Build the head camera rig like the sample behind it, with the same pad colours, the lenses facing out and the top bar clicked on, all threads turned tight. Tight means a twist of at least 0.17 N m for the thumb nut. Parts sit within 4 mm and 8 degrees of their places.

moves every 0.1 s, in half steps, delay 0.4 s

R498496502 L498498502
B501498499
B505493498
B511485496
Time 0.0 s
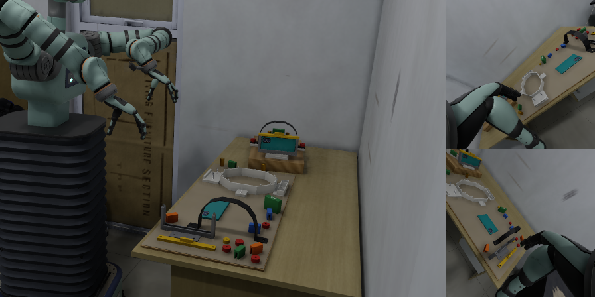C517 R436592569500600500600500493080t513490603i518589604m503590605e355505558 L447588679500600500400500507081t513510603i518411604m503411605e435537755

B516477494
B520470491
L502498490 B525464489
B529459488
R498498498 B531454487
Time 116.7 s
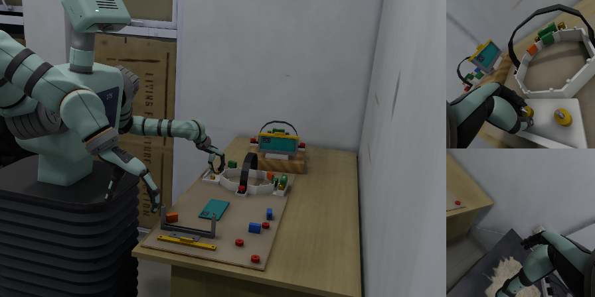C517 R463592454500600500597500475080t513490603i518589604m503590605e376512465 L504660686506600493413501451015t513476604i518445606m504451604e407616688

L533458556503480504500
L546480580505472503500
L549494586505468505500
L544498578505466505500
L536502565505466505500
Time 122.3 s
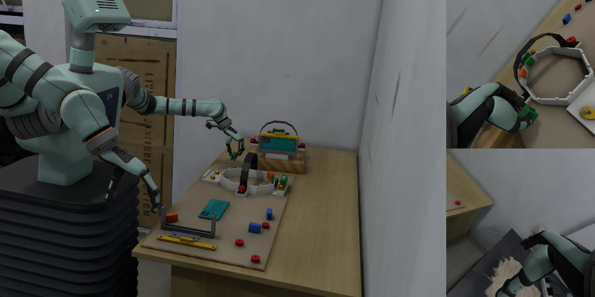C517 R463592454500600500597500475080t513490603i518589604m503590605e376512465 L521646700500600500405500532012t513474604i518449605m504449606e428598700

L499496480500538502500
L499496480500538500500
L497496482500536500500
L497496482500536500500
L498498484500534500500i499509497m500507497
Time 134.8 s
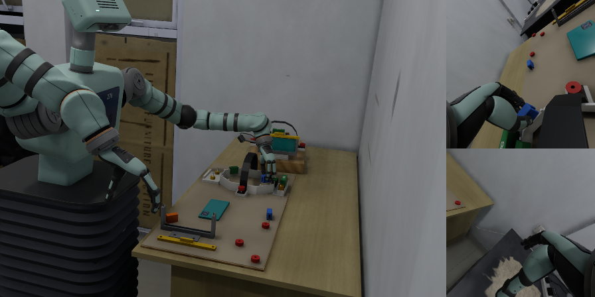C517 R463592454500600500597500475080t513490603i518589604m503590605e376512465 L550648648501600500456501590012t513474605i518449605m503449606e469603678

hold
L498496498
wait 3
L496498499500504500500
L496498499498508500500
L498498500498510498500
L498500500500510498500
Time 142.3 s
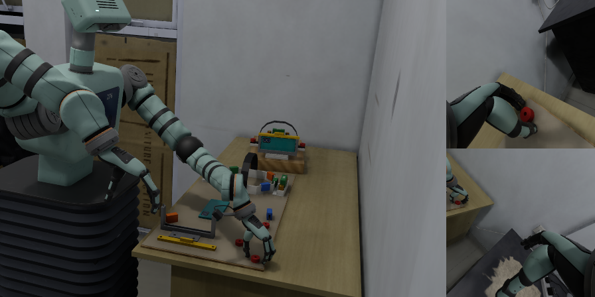C517 R463592454500600500597500475080t513490603i518589604m503590605e376512465 L534662527500600500413500550037t513487605i518436606m503438606e480613606

Lt500496500i500504500m500505500
Lt500495500i500505500m500505500
Lt500499500i500501500m500505500
Lm500505500
Lt501494499i500504499m500501499
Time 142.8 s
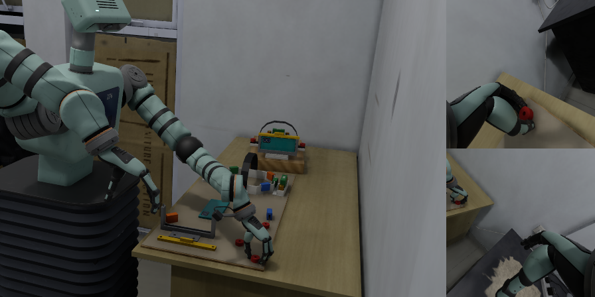C517 R463592454500600500597500475080t513490603i518589604m503590605e376512465 L534663527500600500413500550022t512480605i518446605m503447605e480613606

Lt501488497i499507498
L498494502t501489498i499506499
L498480502t501490498i499506498m500502499
L498460502t501490498i500508498
L498440502m501504499
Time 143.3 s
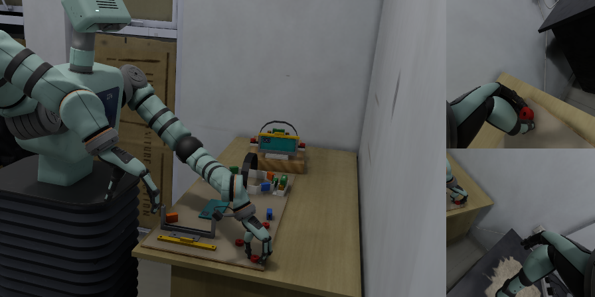C517 R463592454500600500597500475080t513490603i518589604m503590605e376512465 L534663527500600500413500550018t512480605i518447606m503451606e480613606

L498422502
L500406502e520474501
L501396506t502489497i499508497m500503498e531460505
L499400522500496500500t502487497i499509497e535460519
L501414544500494500500m500504498e527476530
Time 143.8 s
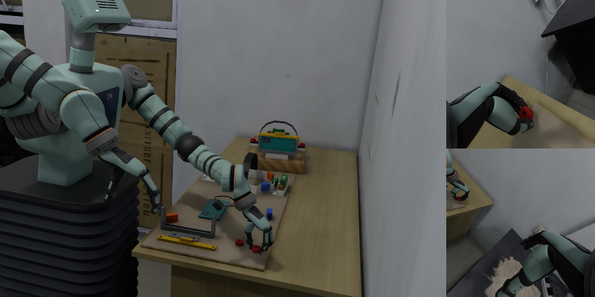C517 R463592454500600500597500475080t513490603i518589604m503590605e376512465 L534653527500600500413500550017t512478605i518447606m503450605e481612606

L503448574500492502500e512502553
L503480599500490502500e503520572
L504496611500490500500m500503499e496524583
L505500613500492500500
L505500613502492502500
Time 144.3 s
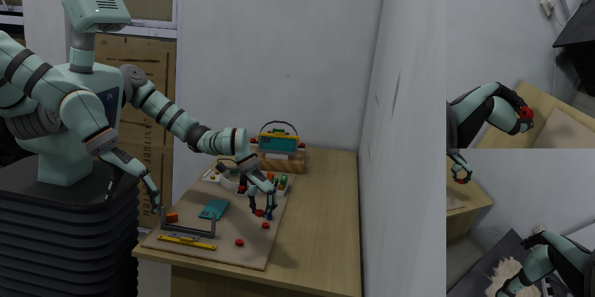C517 R463592454500600500597500475080t513490603i518589604m503590605e376512465 L535628534500600499412501547017t512478605i518448606m504451605e488605611

L504500611502490502500
L506500610500490502500
L507500612500492502500
L505500613502492500500
L504500611502490500500
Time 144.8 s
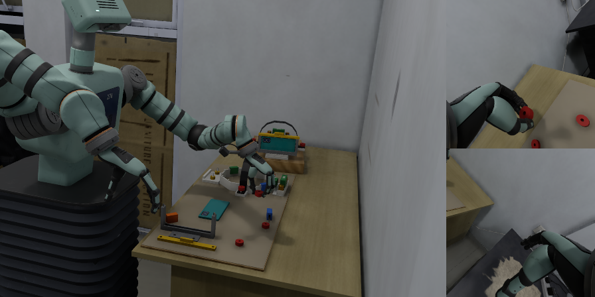C517 R463592454500600500597500475080t513490603i518589604m503590605e376512465 L536628563500600500408500540017t512478605i518448606m503450605e487610634

L504498609500490500500
L504498609500490500500
L504498609500492502500
L506498608500492502500
L504498609502490500500
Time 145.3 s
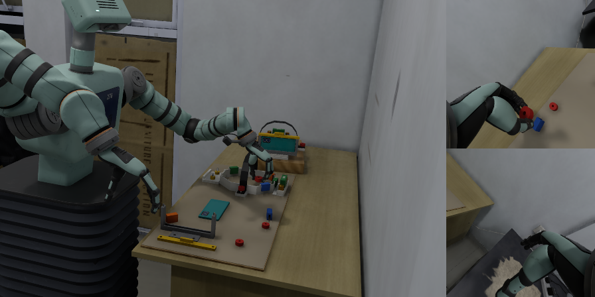C517 R463592454500600500597500475080t513490603i518589604m503590605e376512465 L538628593500600500405500532017t512478605i518448606m503450605e479611657

L504498609502490500500e455486553
L504496609500492500500e454486547
L504498607500492500500e458484543
L504498609502490500500e459482538
L504498609502490500500e462482532
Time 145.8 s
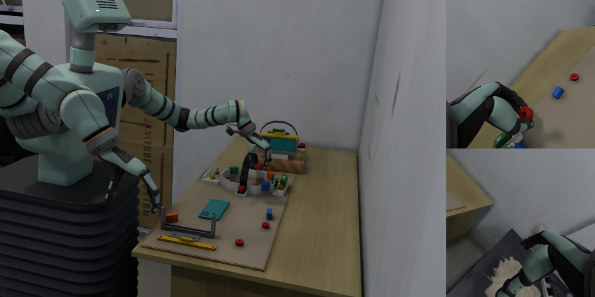C517 R463592454500600500597500475080t513490603i518589604m503590605e376512465 L540628623500600500403500523017t512478605i518448606m503450605e468606677

L504496607502490500500e466484527
L504498607502490500500e471486523
L504498607502492500500e477488520
L504496607500492500500e480488515
L506496606500490500500e487490510
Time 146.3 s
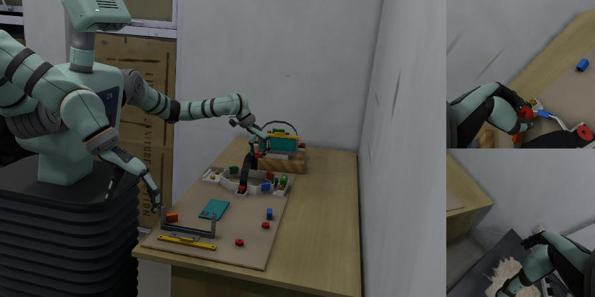C517 R463592454500600500597500475080t513490603i518589604m503590605e376512465 L541628653500600499401500515017t512478605i518448606m503450605e455602689

L504500605502490500500
L502520595502490500500
L502540581502492500500
L501562546502494500500t503487497
L500578514
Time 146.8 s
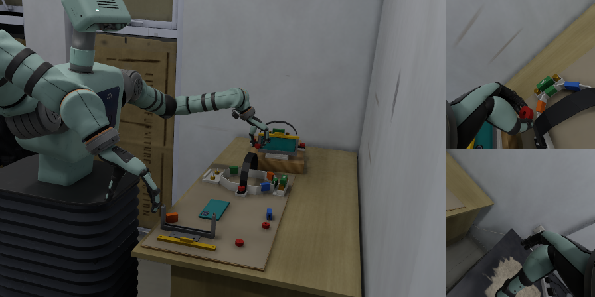C517 R463592454500600500597500475080t513490603i518589604m503590605e376512465 L543628680500600499400500508017t512478605i518448606m503450605e449598694

L500574500
L499560496
L497546496
L498532498
L498516498
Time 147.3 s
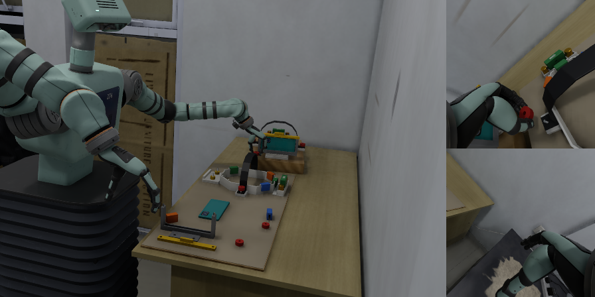C517 R463592454500600500597500475080t513490603i518589604m503590605e376512465 L544644697500600499400500502017t513478605i518447606m503451605e448603692

hold
hold
hold
hold
hold
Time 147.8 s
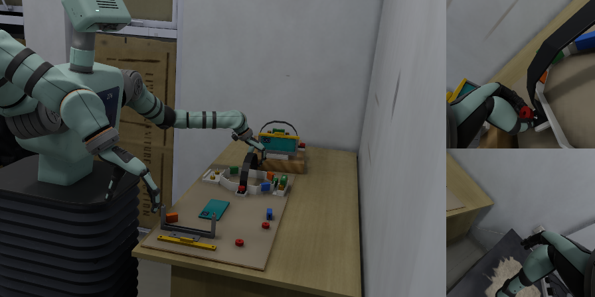C517 R463592454500600500597500475080t513490603i518589604m503590605e376512465 L544654697500600500400500502017t513478605i518447606m503451605e448608689

hold
L498496498
hold
L498496498
hold
Lt501487496
hold
L498498500496500499500
L498500502491498497500
L498502502
L498504500498500500500
L498504498
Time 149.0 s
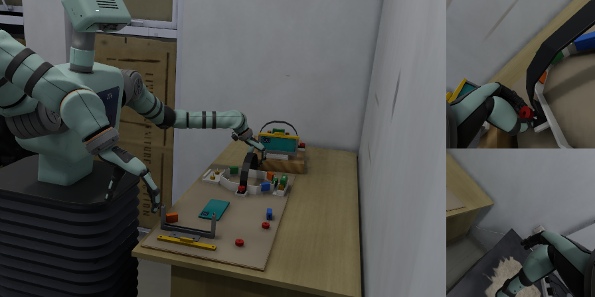C517 R463592454500600500597500475080t513490603i518589604m503590605e376512465 L544653696500600500400500502016t512478604i518447606m503451605e448608689

L498506498
L498508498
L498508500
L498506500
L498504500
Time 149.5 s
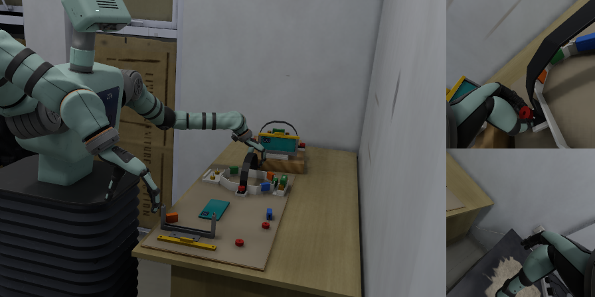C517 R463592454500600500597500475080t513490603i518589604m503590605e376512465 L544655697500600496400500501016t512478604i518447606m503451605e449609688

hold
hold
hold
Lt502490498i500507498m500502499
L498496498t501497500i500502500m500501500
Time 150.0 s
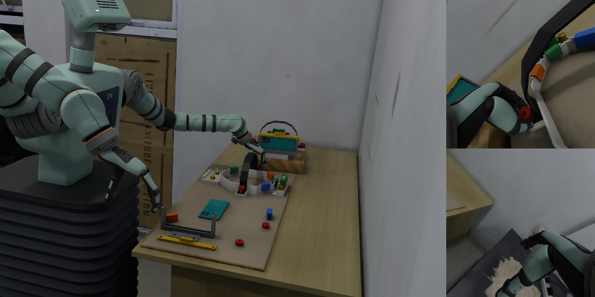C517 R463592454500600500597500475080t513490603i518589604m503590605e376512465 L544658697500600496400500501016t512478604i518447606m503451605e449610687

Lt500501500i500499500m500499500
L498498500t500501500i500499500m500499500
Lt500502500i500498500m500498500
L498492498t500502500i500498500m500497500
L498478498t500505500i500493500m500493500
L498462498500504500500t501510500i500489499m500486500
L495442493500514500500t501507500
L492426487500524498500t501503500
L491410481500528498500i499498500e501470518
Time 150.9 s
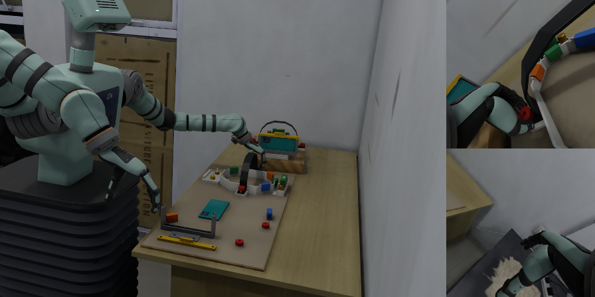C517 R463592454500600500597500475080t513490603i518589604m503590605e376512465 L544657696500600496400500501023t512481605i518444606m503447605e449610687

L488404473500530500500
L479414455500530500500
L468432434500528500500
L461460417500528500500
L458482407500530500500
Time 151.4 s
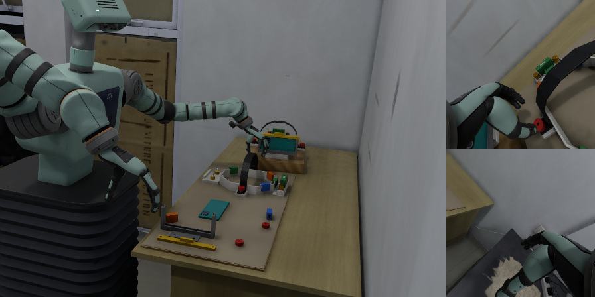C517 R463592454500600500597500475080t513490603i518589604m503590605e376512465 L542639693501600496402501519041t513488605i518434605m503434605e448603692

L455494404498530500500
L455498402498528500500e488512498
L455498402498528500500e493514495
L455498404498530500500e499510496
L455498402498530500500e505508495
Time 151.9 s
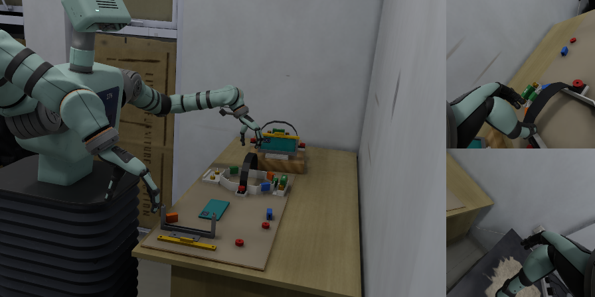C517 R463592454500600500597500475080t513490603i518589604m503590605e376512465 L534627675500600498410501543041t513487605i517434605m503434605e444598696

L455498402500530500500e511510492
L455498404500530500500e519510489
L455496402498528500500e524510486
L455496402498528500500e530510483
L455498402498530500500e535512479
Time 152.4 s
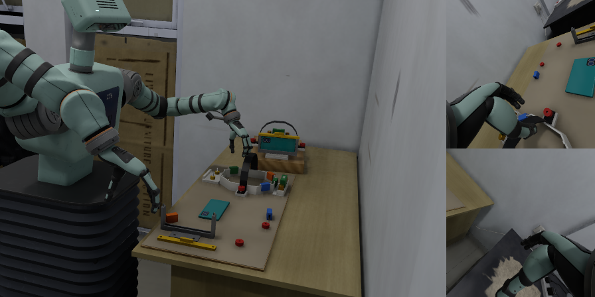C517 R463592454500600500597500475080t513490603i518589604m503590605e376512465 L521627646500600498426501568041t513487605i517434605m503434605e442600696

L455498402498530500500e543516473
L455496402498528500500e548518467
L457496401498528500500e551520460
L457496401500530500500e554522454
L455498402500530500500e556522443
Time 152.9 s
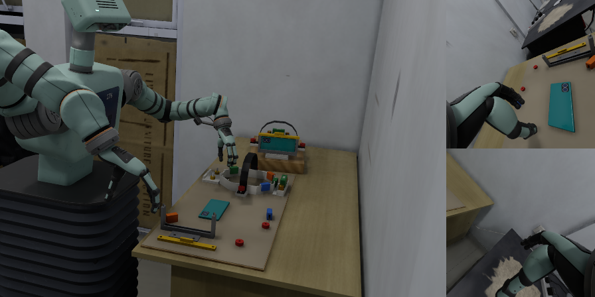C517 R463592454500600500597500475080t513490603i518589604m503590605e376512465 L511627622499600499445501584041t513487605i517434605m503434605e449602692

L455498404498528500500e555524437
L455506404498528500500e548530430
L458518405498530498500e539536423
L461540417498530498500e517544427
L467560430500530500500e496550434
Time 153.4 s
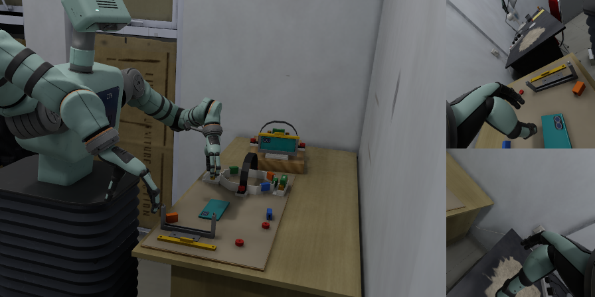C517 R463592454500600500597500475080t513490603i518589604m503590605e376512465 L498627593499600500472500596041t513487605i517434605m503434605e463607680

L473568443500528500500e487546443
L477566453500528498500e485538454
L481558464498528498500e488530463
L486548472498528500500e491520469
L489538481500520500500
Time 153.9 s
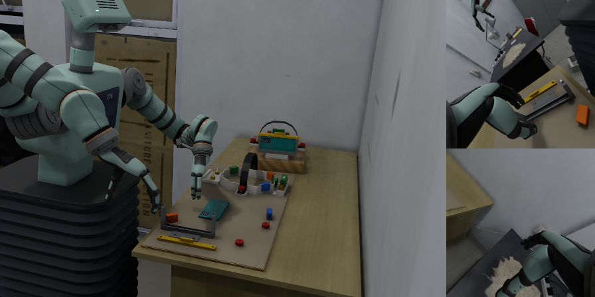C517 R463592454500600500597500475080t513490603i518589604m503590605e376512465 L488638571499600500500500600041t513487605i517434605m503434605e471617661

L493526491500512498500
L496514499
hold
L500498502500500500500
hold
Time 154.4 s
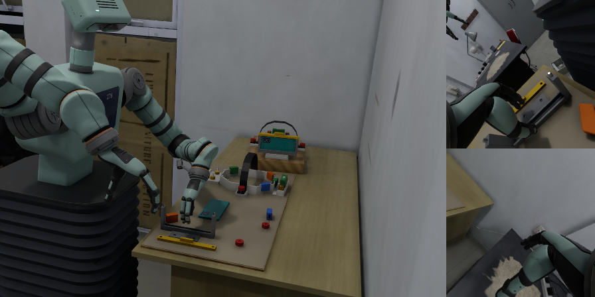C517 R463592454500600500597500475080t513490603i518589604m503590605e376512465 L484652563500600500522500598041t513487605i517434605m503434605e468625651

hold
L498496502
hold
hold
hold
hold
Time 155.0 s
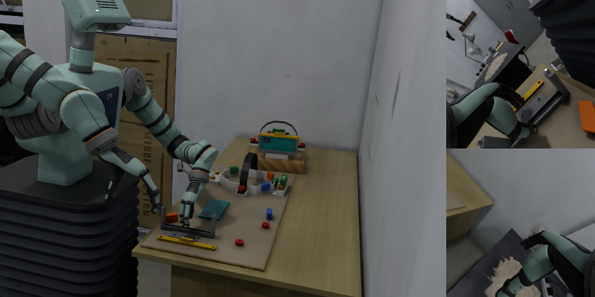C517 R463592454500600500597500475080t513490603i518589604m503590605e376512465 L484654562500600500524500597041t513487605i517434605m503434605e467625651

hold
L498498502
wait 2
L499514504t500496500i500503500m500503500
L499528504t500494500i500505500m500505500
L498530502i500505500m500505500
L498526502t500495500i500505500m500505500
L498516502500500500500t500496500i500505500m500505500
L500508502t500496500i500505500m500505500
L500502500t500496500i500505500m500505500
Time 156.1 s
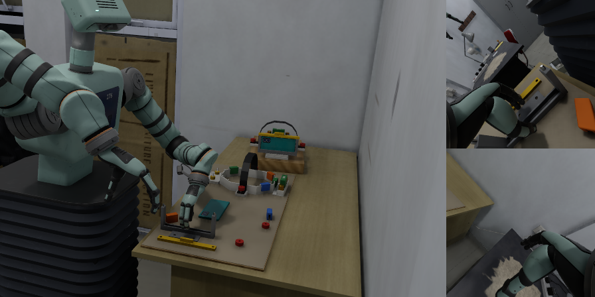C517 R463592454500600500597500475080t513490603i518589604m503590605e376512465 L484657563500600500524500597036t513485605i517436605m503436605e466626651

Lt500495500i500505500m500505500
L498498502t500495500i500505500m500506500
Lt500495500i500505500m500506500
Lt499500500i500506500m500501500
Lt500496499i500502499m500501499
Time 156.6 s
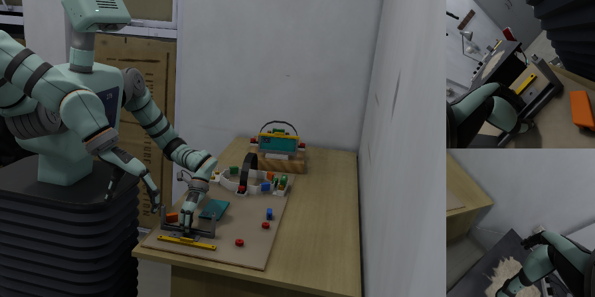C517 R463592454500600500597500475080t513490603i518589604m503590605e376512465 L484662563500600500524500597023t513479605i517443605m503443605e464628651

Lt500491497i500504498m500502498
Lt501486496i500506497m500504498
Lt501486496i500507498
Lm500505498
L498494500
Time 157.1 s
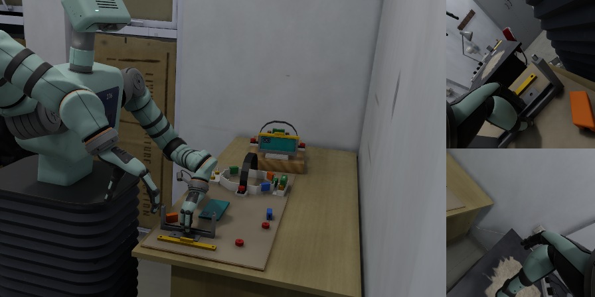C517 R463592454500600500597500475080t513490603i518589604m503590605e376512465 L484662563500600500524500597016t513477605i517449606m503448606e464628651

L498484500
L500474500500496500500
L502466498500484500500e502500500
L501464496500472500500
L501464496500468500500
L501462496500468500500
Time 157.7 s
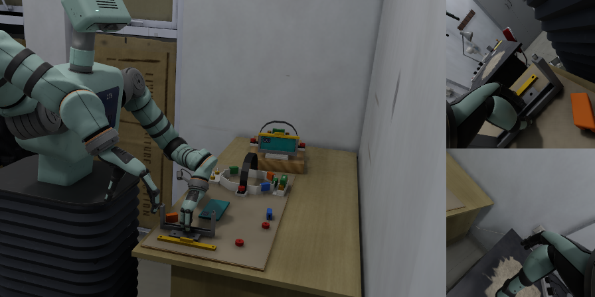C517 R463592454500600500597500475080t513490603i518589604m503590605e376512465 L484660563500600500524500597014t513474605i518448606m503448605e464627651

L503462493498468500500
L503464493498466500500
L505468491500466500500i499508497
L506470487500468500500e500506474
L509480480500468500500
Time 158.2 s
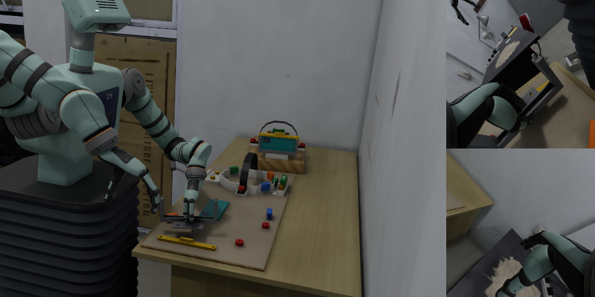C517 R463592454500600500597500475080t513490603i518589604m503590605e376512465 L485651561500600500497500600014t513474605i518448606m503448605e465627651

L509490478500470500500
L504494487500482500500
L502496498500494498500
hold
hold
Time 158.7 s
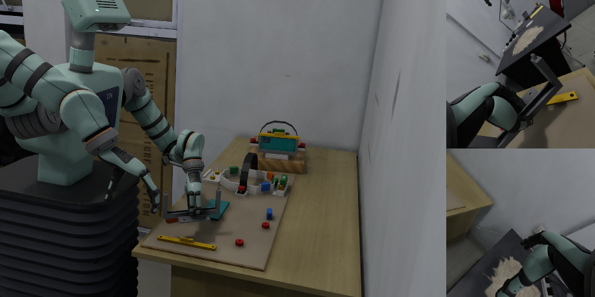C517 R463592454500600500597500475080t513490603i518589604m503590605e376512465 L487644557499600500466500594013t513474605i517449605m503448605e465629645

hold
B499505502
B498513505
B497523508
L500496510 B496533511
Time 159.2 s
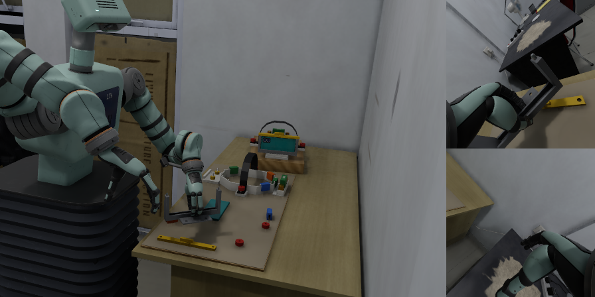C517 R463592454500600500597500475080t513490603i518589604m503590605e376512465 L488644556500600500461500592013t513474605i517449605m503448605e464630643

B494541515
B493548518
B492554520
B492559521
B491563523
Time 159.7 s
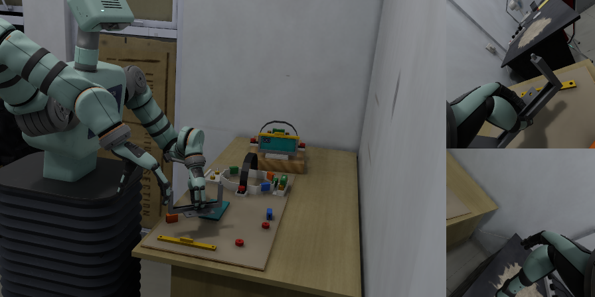C517 R468592467500600501597500478080t513490603i518589604m503590605e380512475 L490644570500600500459500591013t513474605i517449605m503448605e464629655

B490567524
B490568525
B490567524
B490565524
B491562523
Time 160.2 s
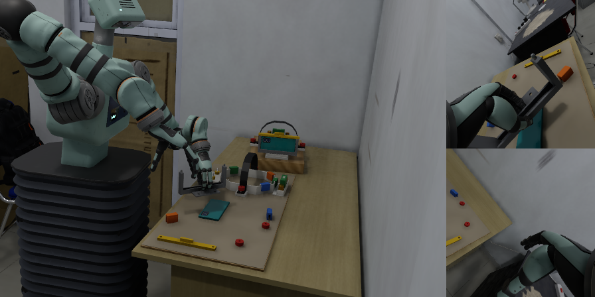C517 R478592501500600501599500485080t513490603i518589604m503590605e391512504 L493644605500600500452500588013t513474605i517449605m503448605e461629690

B492557521
B492552519
B493546517
B495538514
B496529510
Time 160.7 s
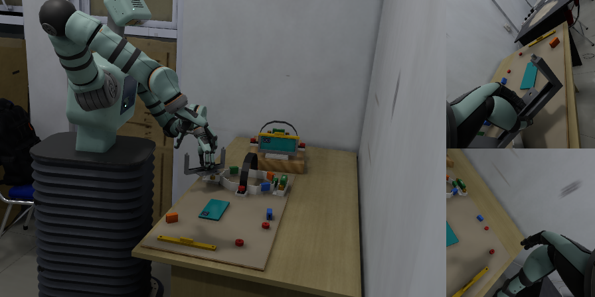C517 R488592551500600500600500495080t513490603i518589604m503590605e400512541 L492644655500600500444500583013t513474605i517449605m503448605e453630732

B497520507
B499511504
hold
hold
hold
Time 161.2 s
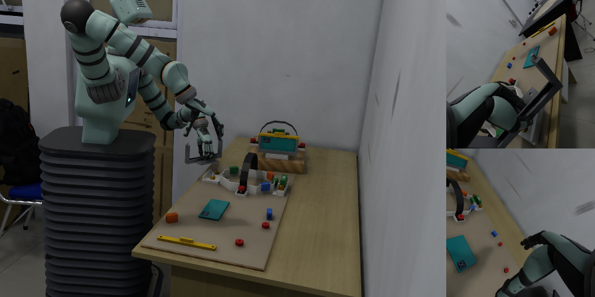C517 R492591577500600500600500500080t513490603i518589604m503590605e405512565 L490644681500600499440501580013t513474605i517449605m503448605e446629759

hold
hold
hold
hold
hold
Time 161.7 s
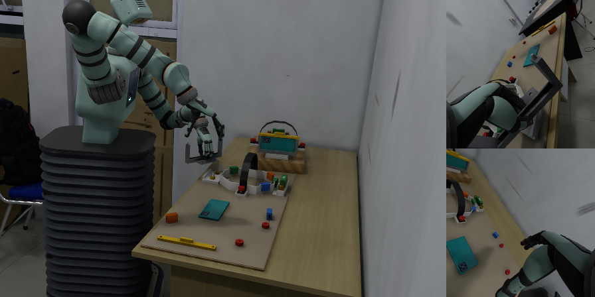C517 R492592578500600500600500500080t513490603i518589604m503590605e406512568 L490644683500600500439500579013t513474605i517449605m503448605e445629762

L500486500
L502478498500498500500t500487496m501504499
L505482495500486500500
L509490493500474500500
L511500492500468500500
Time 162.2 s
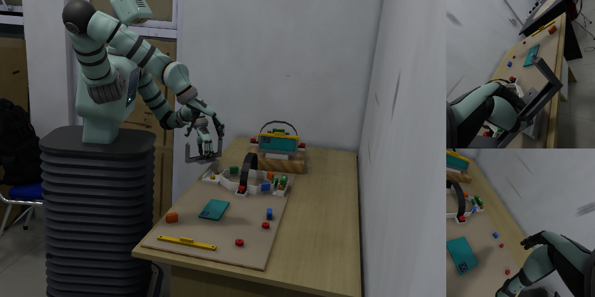C517 R492592579500600500600500500080t513490603i518589604m503590605e405512568 L490644684500600500439500579013t513474605i517449605m503448605e445629762

L511506492500466500500
L507510493500464498500
L505512495500464498500
L506514497500464500500
L504514497500464500500
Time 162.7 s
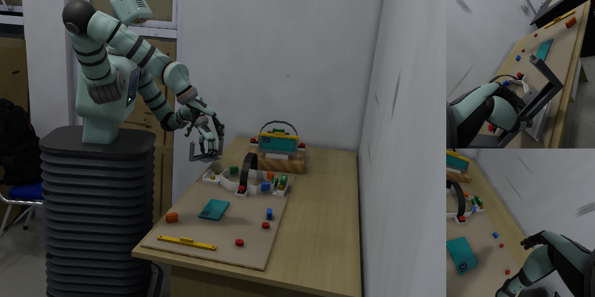C517 R492592579500600500600500500080t513490603i518589604m503590605e405512568 L493642681499600500425500566013t512474604i517449605m504448606e447630757

L502512498500468500500
L502512498500472498500e493506481
L500516498500484498500e502500498
L500518500
L501510504
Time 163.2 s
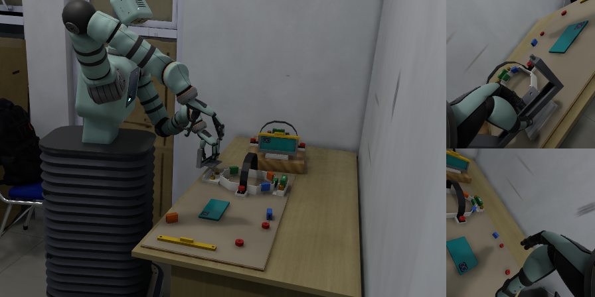C517 R492592579500600500600500500080t513490603i518589604m503590605e405512568 L495646680500600500407500536013t512474604i517449605m504448606e442635748

hold
hold
hold
hold
L496498501504498497500
